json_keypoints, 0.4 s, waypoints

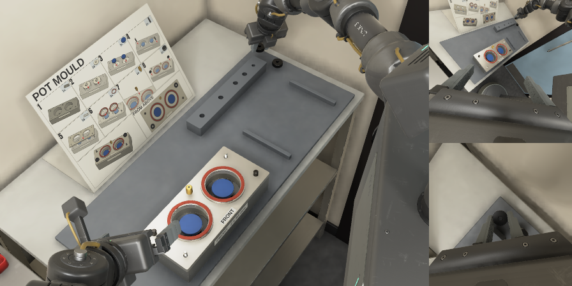R 434 -841 879, 21 -32 -93, -84 -54 0, 30. L 459 35 1233, -4 -75 -66, -91 -24 33, 110. Base. Camera 223 426 2001, 17 -61 -78, -97 -26 -1
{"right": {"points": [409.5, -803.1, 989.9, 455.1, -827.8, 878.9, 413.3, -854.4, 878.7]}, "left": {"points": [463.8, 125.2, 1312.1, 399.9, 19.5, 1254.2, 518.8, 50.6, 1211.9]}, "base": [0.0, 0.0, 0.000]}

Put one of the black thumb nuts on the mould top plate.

{"right": {"points": [404.1, -777.7, 1050.0, 443.3, -802.2, 938.8, 429.1, -816.9, 938.9]}, "left": {"points": [462.7, 126.0, 1312.1, 398.7, 20.2, 1254.1, 517.7, 51.4, 1211.9]}, "base": [-0.4, 0.0, 0.001]}
